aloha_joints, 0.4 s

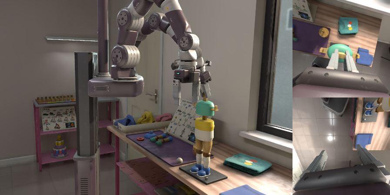R joints 40 10 24 114 0 32 14, 303 -396 440, 0 0 -100, 81 58 0, 94. L joints -46 31 31 72 -34 45 -82, 464 -97 424, 36 20 -91, 47 -88 0, 21. Torso joints 987. Base. Camera 92 -1397 606, 5 99 -15, 100 -5 1
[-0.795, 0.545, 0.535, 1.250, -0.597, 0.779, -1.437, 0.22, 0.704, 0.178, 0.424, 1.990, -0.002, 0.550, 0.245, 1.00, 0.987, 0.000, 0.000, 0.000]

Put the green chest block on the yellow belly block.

[-0.795, 0.562, 0.545, 1.243, -0.609, 0.763, -1.421, 0.00, 0.704, 0.178, 0.424, 1.990, -0.002, 0.550, 0.245, 1.00, 0.987, 0.000, 0.000, 0.000]
